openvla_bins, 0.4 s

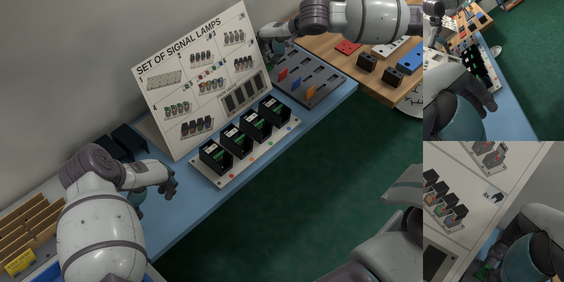R 187 -260 1623, -1 62 78, -70 -56 44, 0, tips 21 47 153, 30 68 154, 5 67 155. L -137 143 1175, 0 62 79, -72 55 -43, 62, tips 21 -16 153, 30 -99 155, 5 -99 155. Base. Camera 1173, 0 -62 -78

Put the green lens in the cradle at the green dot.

137 115 73 130 130 126 0 128 128 128 128 128 128 128 128 128 128 128 128 128 128 128 133 128 128 128 128 128 128 128 128 128 128 128 128
